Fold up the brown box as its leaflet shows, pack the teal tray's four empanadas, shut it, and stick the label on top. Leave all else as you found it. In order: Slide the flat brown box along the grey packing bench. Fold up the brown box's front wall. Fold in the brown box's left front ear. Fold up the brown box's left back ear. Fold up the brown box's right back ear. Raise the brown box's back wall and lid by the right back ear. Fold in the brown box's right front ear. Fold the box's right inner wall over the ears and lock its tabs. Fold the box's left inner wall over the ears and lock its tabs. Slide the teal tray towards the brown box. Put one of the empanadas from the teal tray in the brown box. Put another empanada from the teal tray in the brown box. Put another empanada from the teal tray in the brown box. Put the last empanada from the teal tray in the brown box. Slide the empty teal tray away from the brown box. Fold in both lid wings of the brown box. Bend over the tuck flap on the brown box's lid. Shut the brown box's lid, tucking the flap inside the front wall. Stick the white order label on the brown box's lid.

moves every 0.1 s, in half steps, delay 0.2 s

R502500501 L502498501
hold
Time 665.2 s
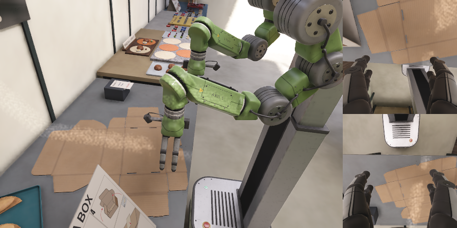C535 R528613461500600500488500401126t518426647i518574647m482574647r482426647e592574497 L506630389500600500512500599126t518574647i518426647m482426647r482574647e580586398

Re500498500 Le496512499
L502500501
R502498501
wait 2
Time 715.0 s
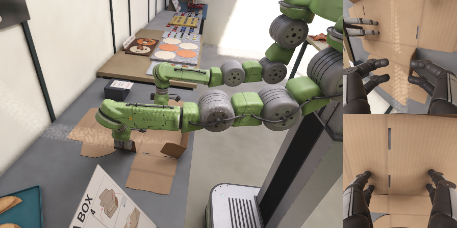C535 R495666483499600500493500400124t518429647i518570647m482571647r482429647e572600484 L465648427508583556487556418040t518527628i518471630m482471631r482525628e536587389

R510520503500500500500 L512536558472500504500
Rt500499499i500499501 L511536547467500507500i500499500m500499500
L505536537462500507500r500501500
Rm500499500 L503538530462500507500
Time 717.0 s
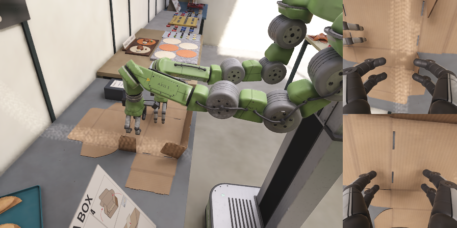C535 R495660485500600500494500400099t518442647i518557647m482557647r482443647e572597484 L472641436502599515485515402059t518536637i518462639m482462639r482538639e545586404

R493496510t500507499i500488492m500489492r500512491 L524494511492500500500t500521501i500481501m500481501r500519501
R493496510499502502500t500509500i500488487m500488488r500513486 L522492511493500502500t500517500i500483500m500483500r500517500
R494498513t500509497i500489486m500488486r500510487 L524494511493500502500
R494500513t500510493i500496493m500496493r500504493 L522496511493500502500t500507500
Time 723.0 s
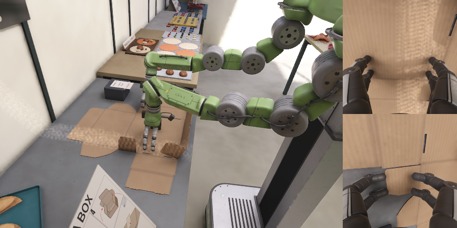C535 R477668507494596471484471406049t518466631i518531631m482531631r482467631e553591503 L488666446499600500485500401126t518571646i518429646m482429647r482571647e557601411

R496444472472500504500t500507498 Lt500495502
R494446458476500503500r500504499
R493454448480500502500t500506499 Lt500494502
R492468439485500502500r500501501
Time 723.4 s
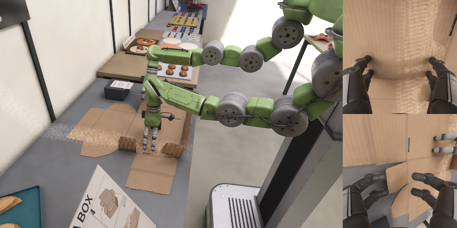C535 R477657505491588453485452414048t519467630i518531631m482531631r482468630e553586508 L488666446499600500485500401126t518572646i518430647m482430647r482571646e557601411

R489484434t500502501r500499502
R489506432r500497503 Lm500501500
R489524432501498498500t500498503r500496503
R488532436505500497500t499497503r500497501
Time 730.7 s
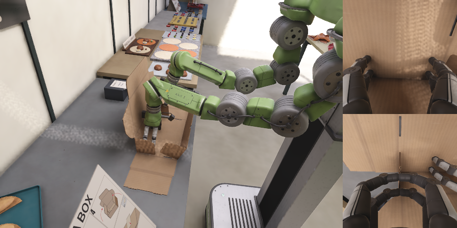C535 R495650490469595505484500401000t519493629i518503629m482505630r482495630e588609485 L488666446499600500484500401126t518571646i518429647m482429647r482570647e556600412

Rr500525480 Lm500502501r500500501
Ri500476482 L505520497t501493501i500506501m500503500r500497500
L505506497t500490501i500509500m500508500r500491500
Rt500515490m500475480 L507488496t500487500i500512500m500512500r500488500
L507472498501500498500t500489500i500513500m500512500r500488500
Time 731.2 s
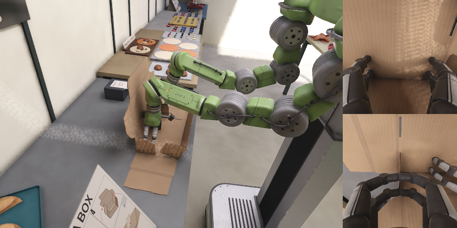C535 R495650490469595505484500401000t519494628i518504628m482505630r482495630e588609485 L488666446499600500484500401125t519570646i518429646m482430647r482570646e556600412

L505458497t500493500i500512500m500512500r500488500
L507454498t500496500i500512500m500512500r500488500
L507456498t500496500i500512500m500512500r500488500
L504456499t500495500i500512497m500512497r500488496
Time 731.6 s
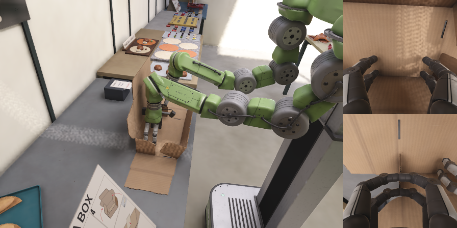C535 R495651490470595505484500401000t519494628i518503628m482505630r482495630e588610485 L489661445500600500485500401096t518557647i518445647m482445647r482555647e557599411

L505458497t500493500i500512491m500512492r500488491
L505458497500502500500t500492500i500513486m500513487r500487486
L506460495t500491497i500512487m500512487r500489488
L504464493t500491493i500509492m500509491r500496493
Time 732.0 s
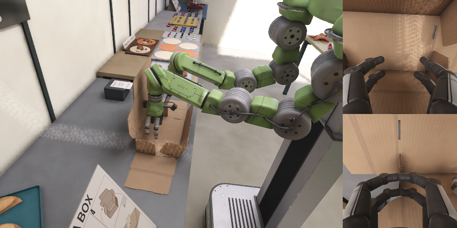C535 R495651490469595505484500401000t519494628i518503628m482505630r482495630e589610485 L489653445500600500485500401077t518551647i518459644m482458644r482541643e558595411

L505468489t500491490i500503497m500503496r500497497
L507474485t500489487i500502499m500502499r500497499
L505478483t500489491m500501499r500501499
L503484482t500489498i500513495m500513495r500489495
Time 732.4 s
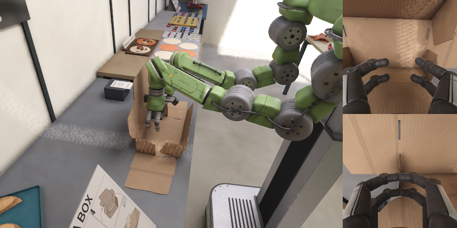C535 R495651490469595505484500401000t519494628i518503628m482505630r482495630e589610485 L491644444500600500484500401051t518538639i518471631m482471631r482531631e559592410

L504488480t500504504i500501500m500501500r500498500
L505492478t500502499
L505492478t500501496r500503502
L505496478t500496496
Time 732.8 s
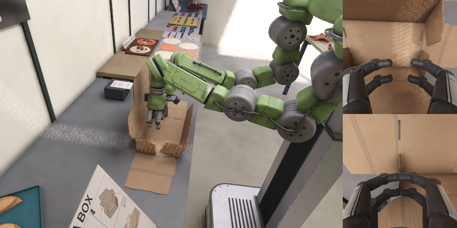C535 R495651490469595505484500401000t519494628i518503628m482505630r482495630e589610485 L491641440500600500484500401038t518531635i518477629m482476629r482525629e560591408

L505496476t500496498i500508497m500508497r500492497
L506500473t500490496i500518492m500518492r500482492
Re500502500 L506500473t500499499i500498500m500499500r500502500e506512487
L506500473
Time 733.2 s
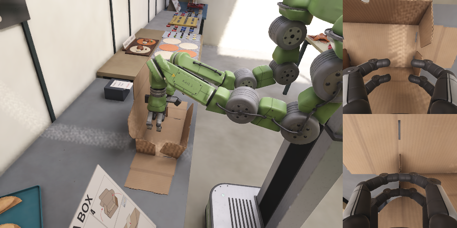C535 R495651490469595505484500401000t519494628i518503628m482505630r482495630e589610485 L492640436500600500484500401039t518529631i518474630m482473630r482526630e562591406

L504500472
L504500472t500502501m500494502
L504500472
L506500473
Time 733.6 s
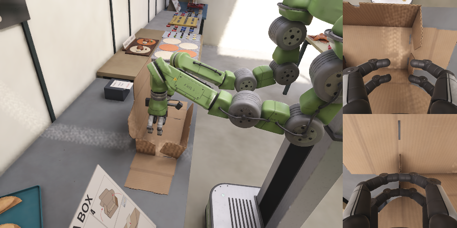C535 R495651490469595505484500401000t519494628i518503628m482505630r482495630e589609485 L493640430500600500484500401037t518527630i518474630m482474630r482526630e564593403

L506500473
L506500473
L504500472
L504500472
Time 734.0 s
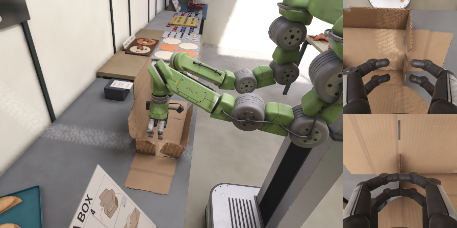C535 R495651490469595505484500401000t519494628i518503628m482505630r482495630e589609485 L494640424500600500484500401040t518528630i518472630m482472631r482528630e565594400

L504500474
L505500483
hold
hold
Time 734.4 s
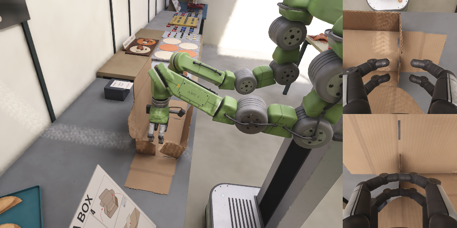C535 R495651490469595505484500401000t519494628i518503628m482505630r482495630e589609485 L495641418500600500484500401040t518528630i518472630m482472631r482528630e567595398

L499500502
L500504500
Re498510499 L500522500e500500500
L502544501
L502558501500502500500
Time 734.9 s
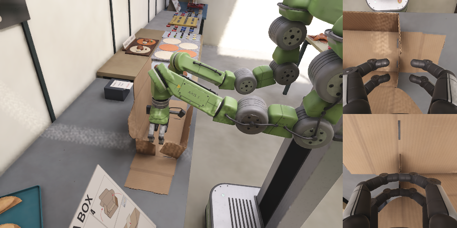C535 R495651490469595505484500401000t519494628i518503628m482505630r482495630e589609485 L495641418500600500484500401040t518528630i518472630m482472631r482528630e567595397

L502562501
L502558501
L504554501
L502544501
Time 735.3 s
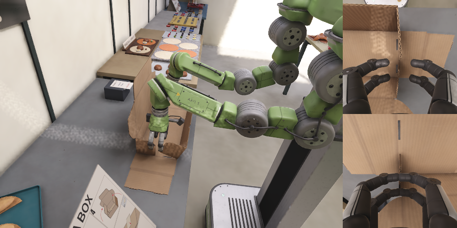C535 R495651490469595505484500401000t519494628i518503628m482505630r482495630e589610485 L495650418500600500483500401040t518528630i518472630m482472631r482528630e568599397

L502534501
L502518501
hold
hold
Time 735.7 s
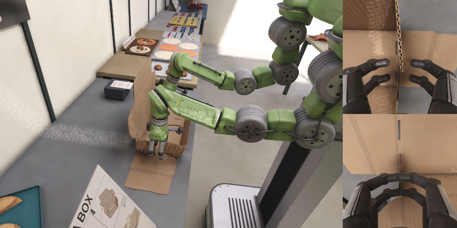C535 R495651490469595505484500401000t519494628i518503628m482505630r482495630e589610485 L495661418500600500483500401040t518528630i518472630m482472631r482528630e569603397

Lt500496500i500502500m500503500r500498500
Lt500494500i500505500m500505500r500495500
Lm500505500
Li500505500m500505500r500495500
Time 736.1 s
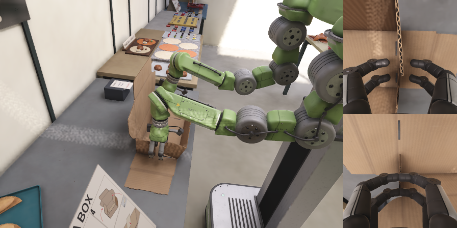C535 R495651490469595505484500401000t519494628i518503628m482505630r482495630e589610485 L496662418500600500483500401037t518526631i518473630m482473631r482527630e569604397

Li500505500m500505500r500496500
Lt500499500i500505500m500505500r500496500
Lt500498500i500505500m500505500r500496500
Lt500497500i500505500m500505500r500496500
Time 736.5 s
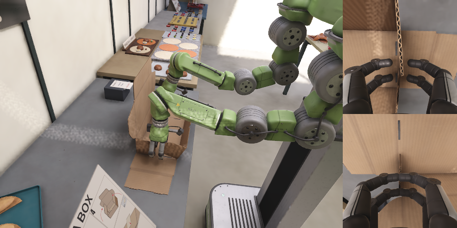C535 R495651490469595505484500401000t519494628i518503628m482505630r482495630e589610485 L496662418500600500483500401027t518522630i518479630m482479631r482522630e569604397

Lt500497500i500505500m500505500r500496500
Lt500496500i500505500m500505500r500496500
Lt500496500i500505500m500505500r500496500
Lt500496500i500505501m500505500r500496501
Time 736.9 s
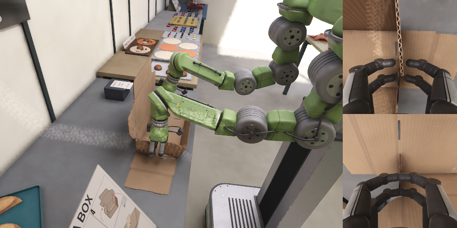C535 R495651490469595505484500401000t519494628i518503628m482505630r482495630e589610485 L496662418500600500483500401018t518519631i518484630m482485631r482517630e569604397

Lt500496500i500505501m500505500r500496501
Lt500496500i500505500m500505500r500495500
Lt500496500i500506500m500505500r500495500
Lt500496500i500505500m500505500r500495500
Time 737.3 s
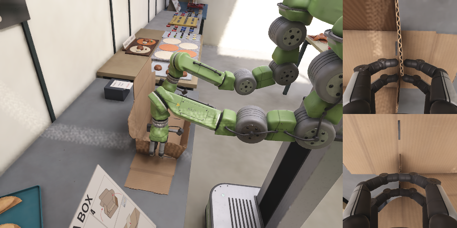C535 R495651490469595505484500401000t519494628i518503628m482505630r482495630e589610485 L496662418500600500483500401009t518514631i518489631m482490631r482513631e569604397

Lt500496500i500504500r500495500
Lt500500499i500501499m500502499r500498499
Lt500497497i500506495m500507495r500493495
Lt500494495i500512492m500512491r500488492
Lt500491494i500514490m500515489r500486490
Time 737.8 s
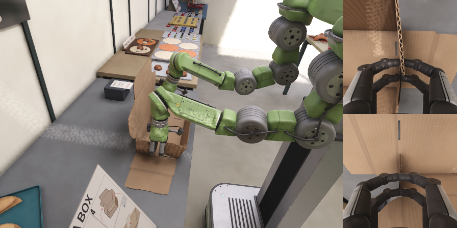C535 R495651490469595505484500401000t519494628i518503628m482505630r482495630e589610485 L496661418500600500483500401001t518511631i518494631m482493632r482509632e569604397

Lt500492495i500513491r500486491
hold
hold
hold
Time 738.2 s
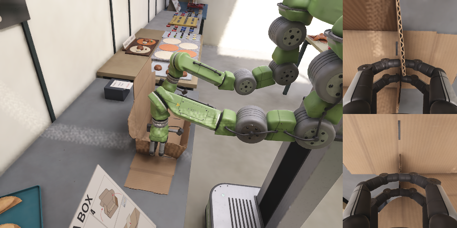C535 R495651490469595505484500401000t519494628i518503628m482505630r482495630e589610485 L496662418500600500483500401000t518510630i518495630m482494631r482509630e569604397

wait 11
L498508499
L496518501
L496528501
L498536501
L499540502t500492496i500512493
Rt500516489 L502542501
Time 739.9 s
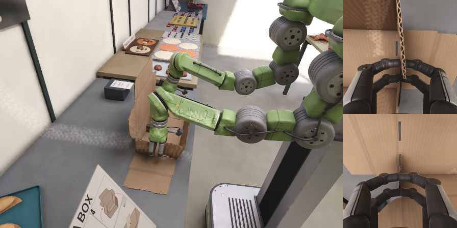C535 R495651490469595505484500401000t519494629i518503629m482505630r482495630e589610485 L495662418500600500483500401000t518510630i518495629m482494630r482509630e569604397

L504544499
L507544498t500491495i500513492m500514493
L509536497
L509526497
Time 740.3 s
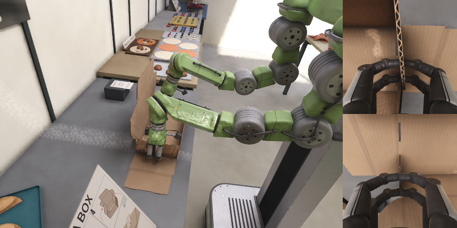C535 R495651490469595505484500401000t519494629i518503629m482505630r482495630e588611485 L493667419499600500483500402000t519510630i518495629m482494628r482510629e568606397

hold
Rt499512492i500481486m500480485r500521485
R502500501501502498500t500509494i500485489m500483488r500517488
R510482507496512493500t500502496i500493493m500492492r500509492
